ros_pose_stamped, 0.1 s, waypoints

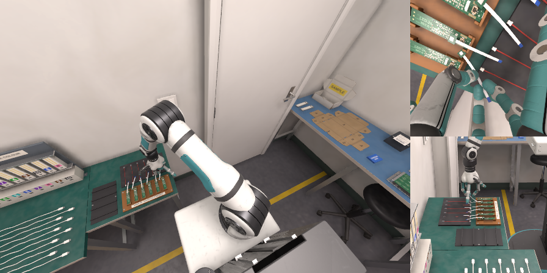R 527 261 850, -2 1 -100, 90 -45 -2, 12, tips 0 -14 146, 113 -37 129, 8 12 146, -8 12 147, -112 -36 130. Base. Camera 13 158 1731, 58 -26 -77, -40 -92 0
pose: {position: {x: 0.5271, y: 0.2613, z: 0.8503}, orientation: {x: -0.850, y: -0.527, z: 0.006, w: 0.010}}
gripper: {position: 0.0122}
thumb: {thumb_x: 0.0000, thumb_y: -0.0139, thumb_z: 0.1464}
index: {index_x: 0.1132, index_y: -0.0370, index_z: 0.1288}
middle: {middle_x: 0.0081, middle_y: 0.0115, middle_z: 0.1462}
ring: {ring_x: -0.0081, ring_y: 0.0118, ring_z: 0.1468}
little: {little_x: -0.1117, little_y: -0.0363, little_z: 0.1303}
base: {forward: 0.0000, left: 0.0000, turn_left: 0.000}

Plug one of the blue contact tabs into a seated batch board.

pose: {position: {x: 0.5275, y: 0.2612, z: 0.8511}, orientation: {x: -0.850, y: -0.527, z: 0.010, w: 0.013}}
gripper: {position: 0.0128}
thumb: {thumb_x: 0.0000, thumb_y: -0.0144, thumb_z: 0.1469}
index: {index_x: 0.1132, index_y: -0.0369, index_z: 0.1290}
middle: {middle_x: 0.0083, middle_y: 0.0112, middle_z: 0.1465}
ring: {ring_x: -0.0081, ring_y: 0.0108, ring_z: 0.1468}
little: {little_x: -0.1132, little_y: -0.0367, little_z: 0.1295}
base: {forward: 0.0000, left: 0.0006, turn_left: 0.000}
